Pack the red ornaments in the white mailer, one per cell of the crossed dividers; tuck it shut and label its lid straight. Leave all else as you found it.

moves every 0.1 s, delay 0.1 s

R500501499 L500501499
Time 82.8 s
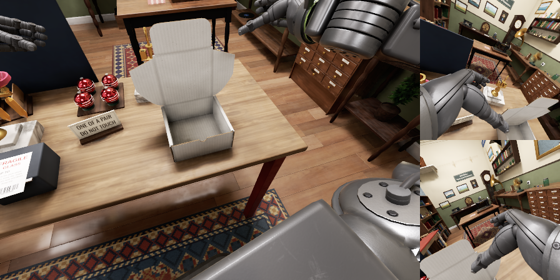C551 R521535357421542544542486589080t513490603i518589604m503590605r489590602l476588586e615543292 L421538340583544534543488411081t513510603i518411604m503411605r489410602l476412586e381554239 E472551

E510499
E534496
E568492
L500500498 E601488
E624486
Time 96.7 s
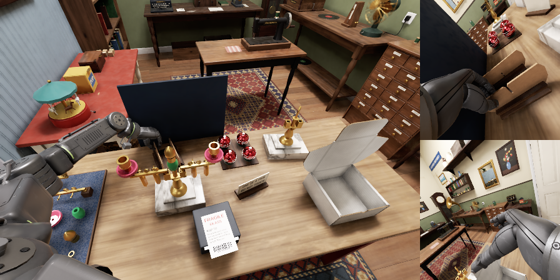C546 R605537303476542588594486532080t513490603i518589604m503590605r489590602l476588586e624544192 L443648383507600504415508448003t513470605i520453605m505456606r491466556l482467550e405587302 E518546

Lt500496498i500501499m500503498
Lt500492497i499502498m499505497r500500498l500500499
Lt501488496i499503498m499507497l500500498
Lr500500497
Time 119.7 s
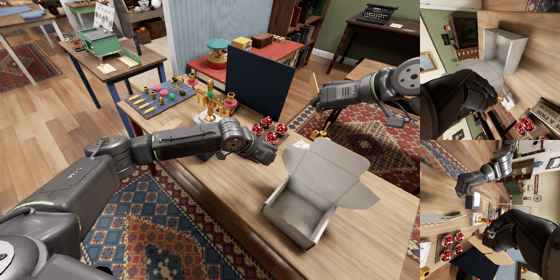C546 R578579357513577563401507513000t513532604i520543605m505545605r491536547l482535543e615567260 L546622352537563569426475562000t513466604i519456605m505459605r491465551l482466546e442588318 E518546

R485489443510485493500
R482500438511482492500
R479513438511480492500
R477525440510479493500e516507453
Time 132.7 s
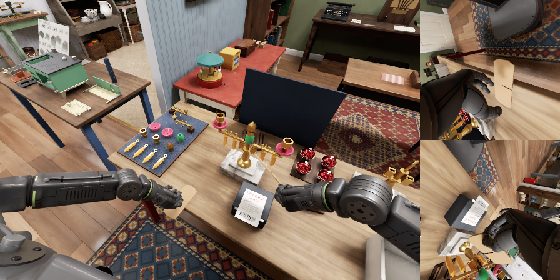C546 R555620316497560580416542466000t513532604i520542605m505545605r491536547l482535543e621586232 L469655332532560573440453565039t513485604i522431606m506437606r491466555l482467550e387577285 E518546

R516494480489511510500 L501486472522514502500i499504500
R516495480489512510500 L498490473522514502500
R515495479489512510500 L495494475522514503500
R515496479489512510500 L492498478522514503500
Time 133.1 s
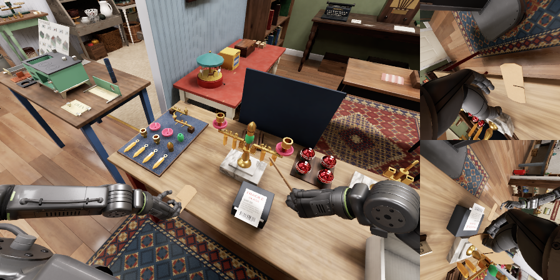C546 R560618309500569572408528473000t513532604i520542605m505545605r491536547l482535543e624581225 L469650323543543580452436560036t513485604i520436606m506437606r491466555l482467550e384574280 E518546

R515496479490512509500 L490502480522514503500
R515496479490512509500 L488506482521514504500
R515496479490513509500 L485510485521514504500
R515496479490513509500 L483513487521515505500
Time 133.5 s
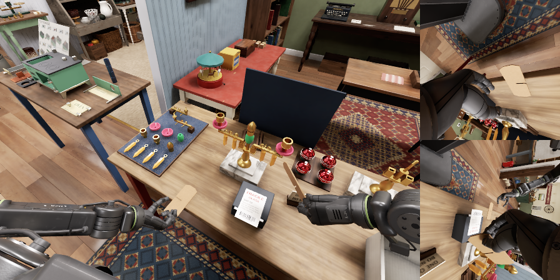C546 R565617303501576565403516482000t513532604i520542605m505545605r491536547l482535543e626576220 L467650318552527581461423551036t513485604i520437606m506437606r491466555l482467550e382573276 E518546

R514497479490513510500 L481517490521515505500
R514498478490513510500 L480519492520516506500
R514498478490513510500 L478522495519516507500
R514498478491513509500 L476524498518517508500
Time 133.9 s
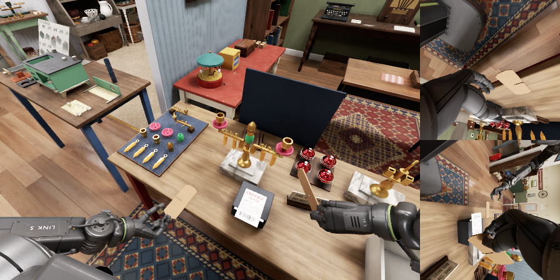C546 R570616296501583555400504496000t513532604i520542605m505545605r491536547l482535543e628569212 L462653315565512575473411537036t513485604i520437606m506437606r491466555l482467550e380576266 E518546

R514498478491513509500 L475527502517517509500
R514499478491513509500 L477529506515518509500
R515499478491513510500 L480530510513519509500
R514500479491512509500 L485529514512519509500
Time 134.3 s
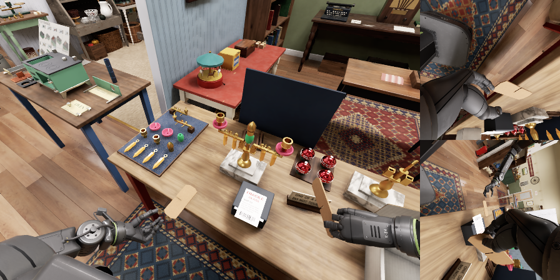C546 R575615288499589545401493513000t513532604i520542605m505545605r491536547l482535543e628558203 L454662315579505560489403522036t513485604i520437606m506437606r491466555l482467550e385591247 E518546

R513500482492511508500 L488528517510519509500
R510501486494509506500 L492522515507515507500
R506501491 L495514510
L498507504
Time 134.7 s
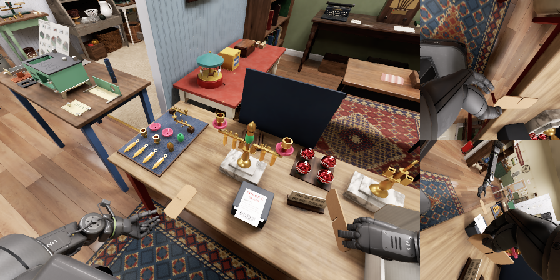C546 R578615283497592538404486524000t513532604i520542605m505545605r491536547l482535543e627551198 L451670319589506545501401513036t513485604i520437606m506437606r491466555l482467550e388597249 E518546

hold
hold
hold
hold
hold
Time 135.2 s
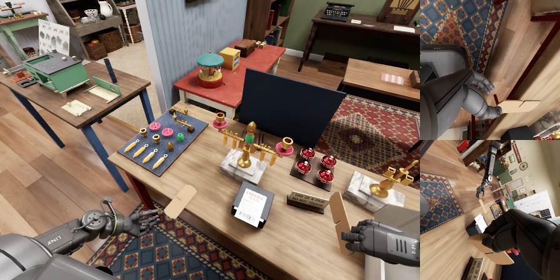C546 R579615282496593537405486527000t513532604i520542605m505545605r491536547l482535543e626550198 L450672320590508543503401512036t513485604i520437606m506437606r491466555l482467550e389598250 E518546

hold
L499502500
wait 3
L509501504501504501500
L519500508501507501500
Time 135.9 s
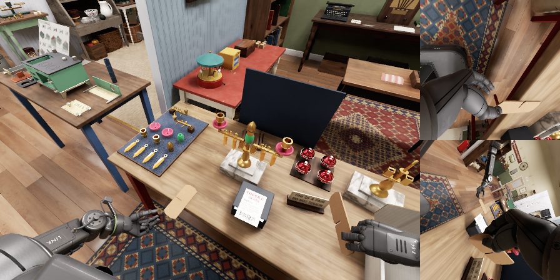C546 R579615282496593537405486527000t513532604i520542605m505545605r491536547l482535543e626550198 L450672320590508543503401512036t513485604i520437606m506437606r491466555l482467550e389598250 E518546

L525500510501508501500
L525501510500506500500
L523502509
L520502507
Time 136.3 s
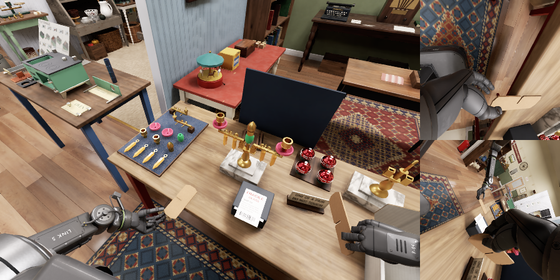C546 R579615282496593537405486527000t513532604i520542605m505545605r491536547l482535543e626550197 L457672323593508536504401511036t513485604i520437606m506437606r491466555l482467550e391600255 E518546

L514502505
hold
hold
hold
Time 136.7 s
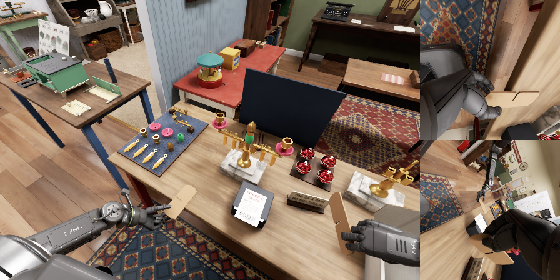C546 R579615282496593537405486527000t513532604i520542605m505545605r491536547l482535543e626550197 L462672325593508535504401511036t513485604i520437606m506437606r491466555l482467550e393602259 E518546

hold
L500501499t500495500i500506500m500506500
hold
L501501499i500506500m500506500
Lt500496500i500506500m500506500
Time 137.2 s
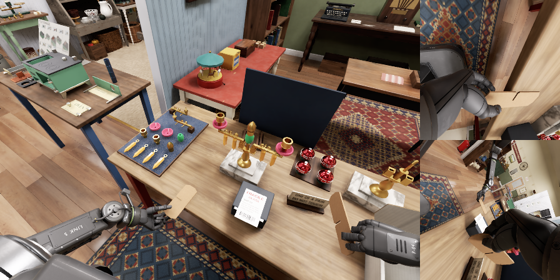C546 R579615282496593537405486527000t513532604i520542605m505545605r491536547l482535543e626550197 L463672325593508535504401511027t513481605i520442606m506442606r491466555l482467550e393602259 E518546

Lt499496500i500506500m500506500
Lt499496500i500506500m500506500
Lt500495500i500507500m500506500
Lt500495500i500507500m500506500
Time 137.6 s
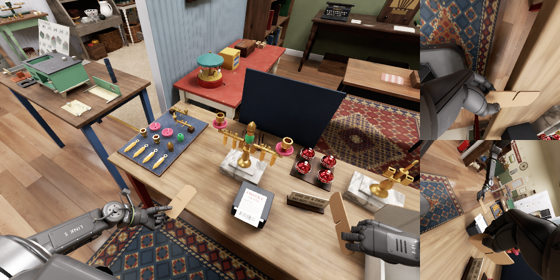C546 R579615282496593537405486527000t513532604i520542605m505545605r491536547l482535543e626550197 L463672325593508535504401511015t512477605i520449606m506449606r491466555l482467550e393602259 E518546

Lt500495500i499507500m500506500
Lt500495500i499507500m500506500
Lt500495500m500505499
Lt500495500i500503499
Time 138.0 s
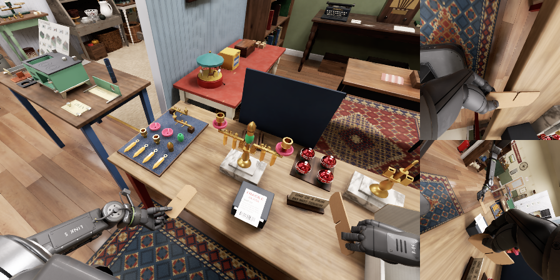C546 R579615282496593537405486527000t513532604i520542605m505545605r491536547l482535543e626550197 L463672325593508535504401511002t513471605i520457606m506456606r491466555l482467550e393602259 E518546

Lt500498499i500503499
Lt501492497i500503499m499504498l501500499
Lt502487495i499505498m499506497r500500497l501500498
Lt502483494i498506498m499508496
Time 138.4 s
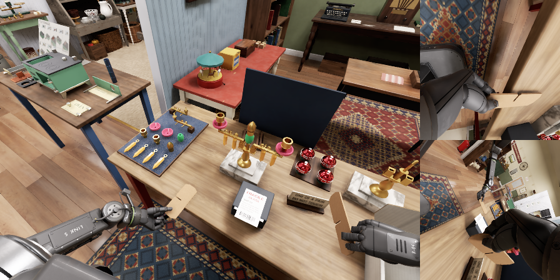C546 R579615282496593537405486527000t513532604i520542605m505545605r491536547l482535543e626550197 L463672325593508535504401511000t512470604i520460605m505457605r491466555l482467549e393602259 E518546

Ll501500498
Lr500500498l501500498
Li498507497r500500498
Lr500500498l500500498
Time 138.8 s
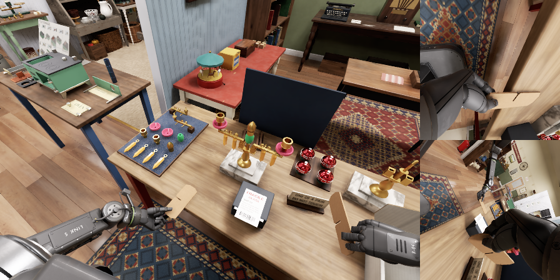C546 R579615282496593537405486527000t513532604i520542605m505545605r491536547l482535543e626550197 L463672325593508535504401511000t512469604i520459605m506458605r492466552l483467547e393602259 E518546

R499500500499500500500 L499494500
R499500502498501501500 L499483500r500500498l500500498
R498500505497502501500 L503470499503503501500
R498499507496502501500 L510462498507507502500
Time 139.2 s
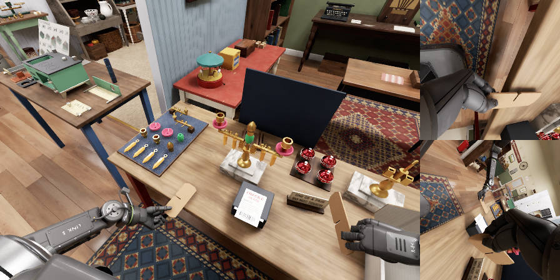C546 R579615283496593535405485528000t513532604i520542605m505545605r491536547l482535543e627551198 L463668325593508535505401510000t512469604i521460605m506458605r492466549l482467545e390599260 E518546

R497499508495503501500 L522459497512511502500r500499498l500499499
R498499509495503501500t501510497i497492497 L535461495515514502500
R497499510494504501500 L546465493517516502500
R498498511494504501500 L552469493517517502500
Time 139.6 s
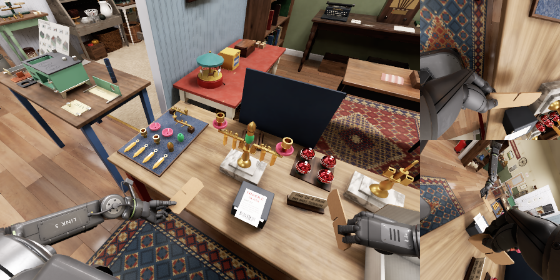C546 R578614286496595530406486532000t513532604i519542605m505545605r491536547l482535543e627555201 L473655323597507522508400495000t512469604i521460605m506458605r492465548l482466544e387592265 E518546

R497498511494504502500 L553473492518516502500
R497498511494503502500 L552477492518516503500
R496498510494503502500 L549481491518516503500
R496498510494504501500 L546484490517517503500
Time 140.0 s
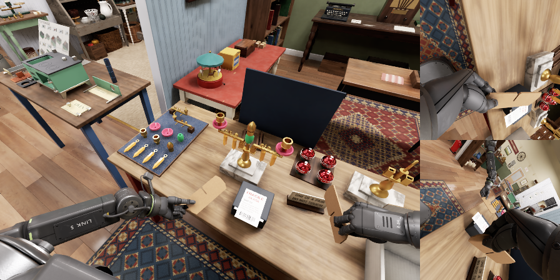C546 R577613289495597523408487536000t512532604i519542605m505545605r491536547l482535543e628561205 L490646320600507506509404474000t512469604i521460605m506458605r492465548l482466544e392599268 E518546

R496498510494504501500 L543487491517517503500t503484494r500499499l500499499
R496498510494504501500 L542488491517517503500
R496498510494504501500 L541490491517517504500
R495497510494504501500 L540490492517517504500
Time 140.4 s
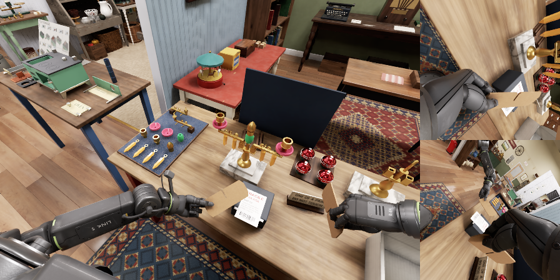C546 R576613292495599516410488541000t512532604i519542605m505545605r491536547l482535543e628566210 L504642317599512488505411454000t513469604i521460605m506458605r492465547l482465543e399606271 E518546

R495497510494504501500 L540491492517517504500
R494497510495504501500 L541491493516517503500
R494497509495504501500 L542492493516517504500
R493496509495505501500 L544492494516517504500
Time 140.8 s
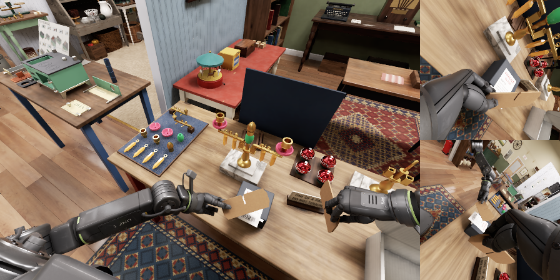C546 R574611296494599510412490546000t512532604i519542605m505545605r491536547l482535543e628570215 L517640314594520472499421438000t513469604i521460605m506458605r492465547l482465543e409612277 E518546

R493495509495505500500 L545492495516517504500
R492494509495505500500 L547493496516517504500
R492494509495505500500 L549493496516518504500
R491493509495505500500 L551493496516518504500
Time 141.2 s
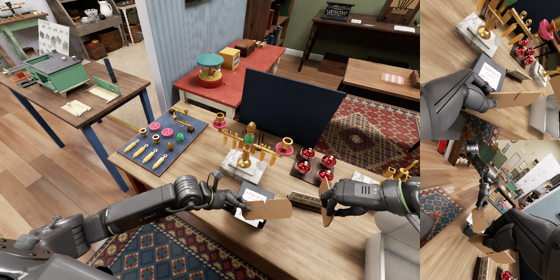C546 R572610299494600504415493551000t512532604i519542605m505545605r491536547l482535543e627573220 L532637312586530459489433426000t513469604i521460605m506458605r492465547l482465543e422616285 E518546

R491493509495504500500 L553492497516518504500
R491493509495504500500 L555492497516517503500
R492494508496503500500t503510496i499493497 L554492498515517503500t503484494i496508496r499499500
R493495506497503500500 L550493498514515503500
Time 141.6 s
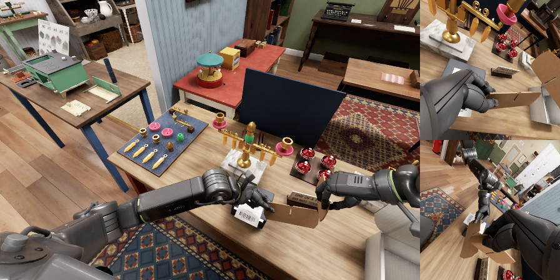C546 R570607302494600499417496556000t512532604i519542605m505545605r491536547l482535543e626575226 L550635311575542449475446419000t513469604i520459605m506458605r492464547l482465543e439617294 E518546

R494497504497502500500 L538495498511512503500
L522497498
hold
R498500499
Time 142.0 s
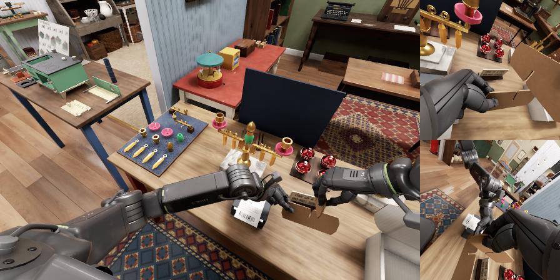C546 R568606303494600496418497557000t513532604i520542605m505545605r491536547l482535543e625576228 L559634311568549446468453418000t513469604i519459605m506458605r491464547l482465543e448615298 E518546

hold
hold
hold
Li499508497m499506497
hold
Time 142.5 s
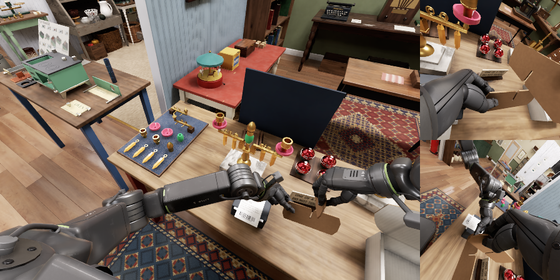C546 R568606303494600496418497557000t513532604i520542605m505545605r491536547l482535543e625576228 L560634311568549446468453417000t513469604i519459605m506458605r491464547l482465543e449615298 E518546

hold
L498500500
hold
hold
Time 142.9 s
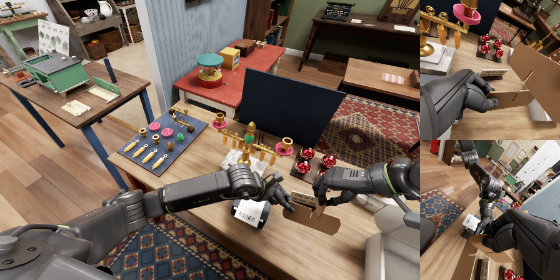C546 R568606303494600496418497557000t513532604i520542605m505545605r491536547l482535543e625576228 L560634311569549446468453417000t513469604i520458605m505458605r491464547l482465543e449615298 E518546

hold
R501507500495500503500
R503513500491499506500
R503518499489499506500
R501518497492500504500
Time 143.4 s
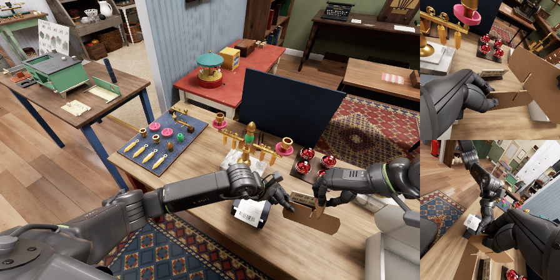C546 R569608303491599492418498557000t513532604i520542605m505545605r491536547l482535543e625577229 L560634311569549446468453417000t513469604i520458605m505458605r491464547l482465543e449615298 E518546

R498519493495500502500
R496520490
R495522487 Lt501485494i497509496
R494524486
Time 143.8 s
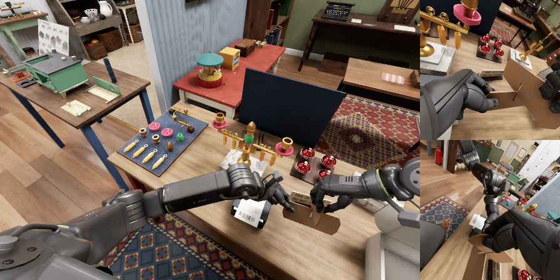C546 R569615300488598484418499557000t513532604i520542605m505545605r491536547l482535543e624579228 L560634311569549446468453417000t513469604i520458605m505458605r491464547l482465543e449615298 E518546

R493525486
R494525487
R496518490
R497510494
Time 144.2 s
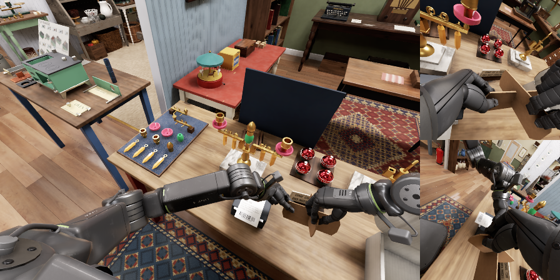C546 R567622296487598484418499557000t513532604i520542605m505545605r491536547l482535543e624580224 L560634311569549446468453417000t513469604i520459605m505458605r491464547l482465543e449615298 E518546

hold
hold
hold
Rt503508498i498495498m500497499
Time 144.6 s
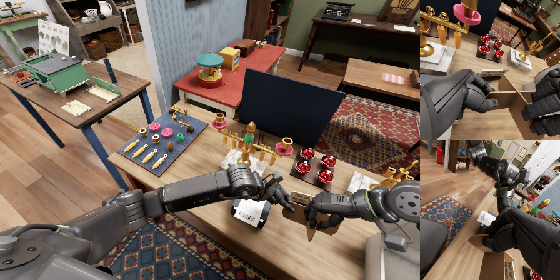C546 R567624295488598484418499557000t513532604i520542605m505545605r491536547l482535543e624581224 L560634311569549446468453417000t513469604i520459605m505458605r491464547l482465543e449615298 E518546

R499499500t501503499i499498499m500499499
Rt500499500i500501500m500501500
Rt500499500i500501500
Rt500498500i500502500m500502500
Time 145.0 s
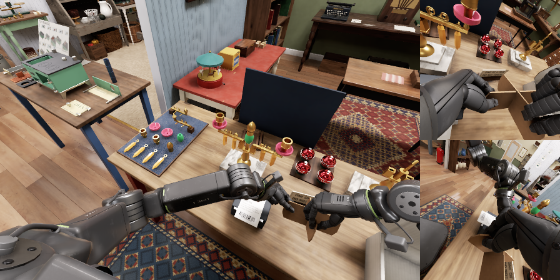C546 R567624295488598484418499557001t513531604i520542605m505546605r491536547l482535543e624581224 L560634311569549446468453417000t513469604i520459605m505458605r491464547l482465543e449615298 E518546

Rt500498500i500502500m500503500
Rt500494500i500508500m500506500r500499501l500500501
Rt500493500i500512500m500508500r500500503l501498502
Rt500495500i500510500r500498505l500499503
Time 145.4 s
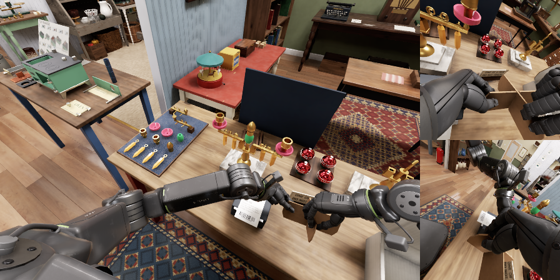C546 R567624295488598484418499557010t513527604i520548605m505550605r491536548l482535543e624580224 L560634311569549446468453417000t513469604i520459605m505458605r491464547l482465543e449615298 E518546

Rt500498500r500499503l501498504
Rr500498503l500500505
Rr500499503
R500494501t500495500i500505500m500506500
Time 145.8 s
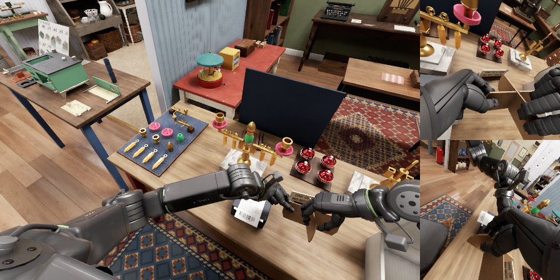C546 R567624295488598484418499557020t513523604i520556605m505555605r491534552l482533548e624580224 L560634311569549446468453417000t513469604i520459605m505458605r491464547l482465543e449615298 E518546

R501483504t500493500i500507500m500507500
R503473506503498500500r500500502 L500500499501501499500
R505469505506494501500 L501499498503504498500
R506470500510490501500 L502498496505507496500
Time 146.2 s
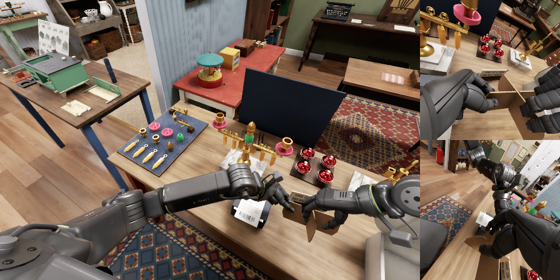C546 R568618297488598486417498556032t513517604i520562605m505562605r491533555l482533549e625579225 L560634311568549446468454417000t513469604i520459605m505458605r491464547l482465543e449614298 E518546

R507475493513486500500 L503497495507510495500
R507480487514483500500 L503496495508512494500
R508485482515482499500 L504496494509513494500
R508488479514481499500 L504495494509513493500
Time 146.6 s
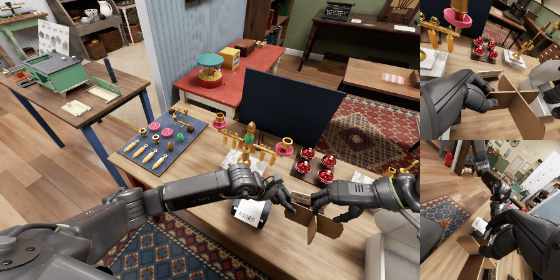C546 R571610295488599498410490542033t513516604i520562605m505562605r491533556l482533550e626574220 L561633309565550442456462418000t513469604i520459605m505458605r491464547l482465543e448613300 E518546

R508491478514481498500 L504495495509512493500
R508493478514481498500 L503496495509512494500
R508496478515481498500 L503496495509512494500
R508498479515482499500 L504496495509512494500
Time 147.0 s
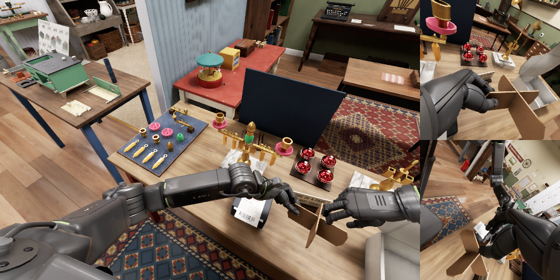C546 R574606289489599512403487520033t513516604i520562605m505562605r491533556l482533550e627568212 L562631308560551439443474422000t513469604i520459605m505458605r491464547l482465543e449611303 E518546

R507500479515482499500 L504496494509512493500
R506502481515482499500 L504495495509512493500e505494506
R506504482515482499500 L504495495509513494500
R505506484515482500500 L504495494509513494500
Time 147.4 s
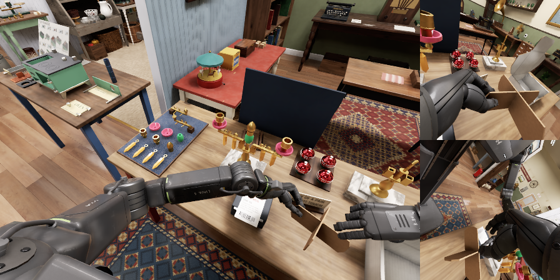C546 R576606283486596526401487497033t513516604i520562605m505562605r491533556l482533550e627560205 L564630306555554436431486429000t513469604i520459605m505458605r491464547l482465543e450609305 E518546

R505508486516482500500 L504495494509512494500
R504510488516482500500 L504496494509512494500
R503511490516482500500 L504496494509512494500
R501512491516483501500 L504496495508512494500
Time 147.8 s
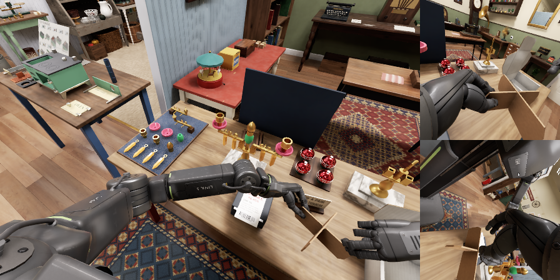C546 R578608280480590538403488478033t513516604i520562605m505562605r491533556l482533550e627555201 L565628305550557434422496437000t513469604i520459605m505458605r491464547l482465543e451607306 E518546

R501512493515485501500 L503496495507511494500
R500510496512488501500 L502497496505508495500
R500507497
hold
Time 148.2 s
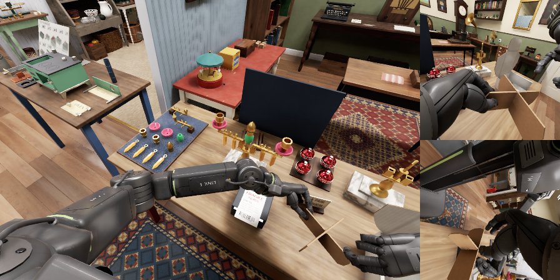C546 R578612278472583549409493460033t513516604i520562605m505562605r491533556l482533550e627554200 L567627303545559433415506448000t513469604i520459605m505458605r491464547l482465543e453606307 E518546

hold
hold
hold
R495510503500501498500
R492521507500502498500
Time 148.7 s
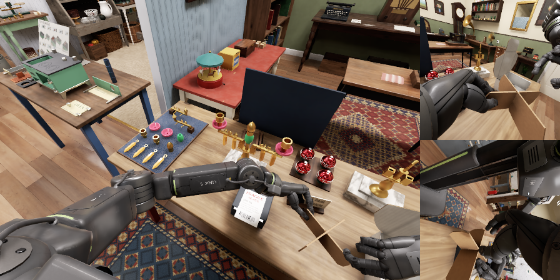C546 R578612278470581550410494457033t513516604i520562605m505562605r491533556l482533550e627554200 L567627303545559433414508449000t513469604i520459605m505458605r491464547l482465543e453606307 E518546

R489528510500502497500
R490528510
R492526509500501498500
R493523508 L499500499
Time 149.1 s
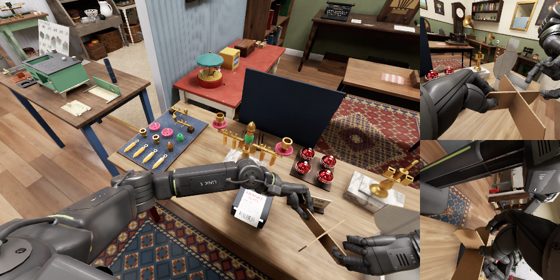C546 R576621281473582550409496458033t513516604i520562605m505562605r491533556l482533550e627563204 L567627303545559433414508449000t513469604i520459605m505458605r491464547l482465543e453606307 E518546

R495516506
hold
hold
hold
